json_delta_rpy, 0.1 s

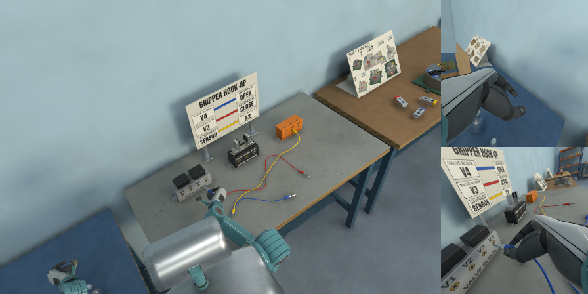R 547 -265 98, 81 12 -57, 15 -99 0, 2, tips 19 35 125, 16 59 125, 7 45 63. L 522 373 229, 74 -35 -57, -43 -90 0, 15, tips 15 -26 124, 15 -68 125, 6 -43 74. Base. Camera -296 31 1301, 63 -29 -72, -54 -83 -14

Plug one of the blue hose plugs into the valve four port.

{"right": {"position": {"x": 7.1, "y": -8.9, "z": -8.1}, "rotation": {"roll": 0.0, "pitch": -0.3, "yaw": -2.3}, "grip": 0.01, "middle": {"middle_x": 0.0, "middle_y": 0.0, "middle_z": 1.1}}}
